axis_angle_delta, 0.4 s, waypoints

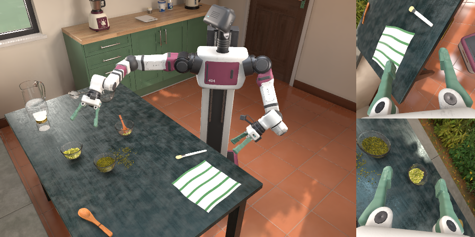R 466 -656 175, 74 -20 -65, -4 -97 26, 100. L 476 72 88, 20 -72 -67, -96 0 -29, 100. Camera 1538 -83 963, -82 -9 -57, -10 99 -1

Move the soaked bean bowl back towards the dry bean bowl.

done
